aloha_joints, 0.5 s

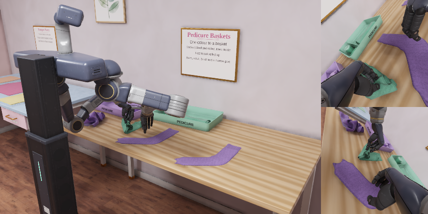R joints 55 74 -111 111 52 -42 25, 427 -100 87, 0 1 -100, 71 70 1, 35, tips 15 22 124, 21 72 125, 4 71 125, -12 71 121, -28 74 109. L joints -4 20 -4 95 14 -87 -16, 496 103 69, -12 1 -99, -88 47 11, 3, tips 15 -36 125, 23 -54 126, 4 -54 126, -12 -46 121, -28 -49 109. Torso joints 609. Base. Camera -740 -1130 751, 75 58 -32, 61 -79 -2
[-0.069, 0.352, -0.065, 1.661, 0.239, -1.510, -0.288, 0.03, 0.015, -0.036, 0.125, 0.023, -0.054, 0.126, 0.004, -0.054, 0.126, -0.012, -0.046, 0.121, -0.028, -0.049, 0.109, 0.964, 1.285, -1.936, 1.940, 0.902, -0.736, 0.432, 0.36, 0.015, 0.022, 0.124, 0.021, 0.072, 0.125, 0.004, 0.071, 0.125, -0.012, 0.071, 0.121, -0.028, 0.074, 0.109, 0.609, 0.000, 0.000, 0.000]

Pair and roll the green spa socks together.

[-0.109, 0.440, -0.083, 1.575, 0.150, -1.576, -0.152, 0.00, 0.018, -0.064, 0.114, 0.020, -0.038, 0.120, 0.004, -0.047, 0.122, -0.012, -0.045, 0.121, -0.027, -0.050, 0.109, 0.964, 1.285, -1.936, 1.940, 0.902, -0.736, 0.432, 0.36, 0.015, 0.022, 0.124, 0.021, 0.073, 0.124, 0.004, 0.072, 0.125, -0.012, 0.071, 0.121, -0.028, 0.074, 0.109, 0.609, 0.000, 0.000, 0.000]
